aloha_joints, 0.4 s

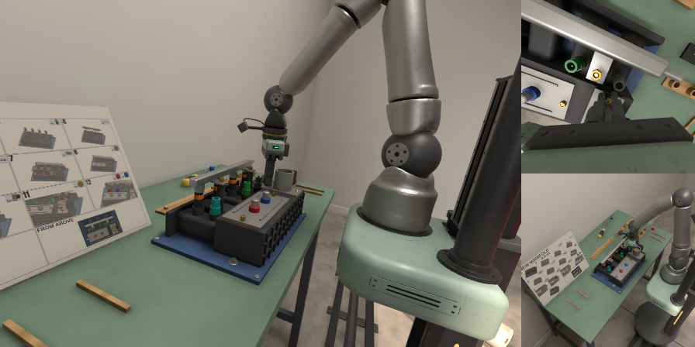R joints 34 12 35 137 -12 33 -17, 370 -9 106, 0 0 -100, 47 -88 0, 10. Torso joints 544. Base. Camera 135 655 311, 35 -90 -26, -91 -39 12
[0.597, 0.212, 0.613, 2.395, -0.218, 0.584, -0.301, 0.09, 0.544, 0.000, 0.000, 0.000]

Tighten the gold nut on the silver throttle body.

[0.603, 0.213, 0.619, 2.395, -0.221, 0.584, -0.355, 0.00, 0.544, 0.000, 0.000, 0.000]
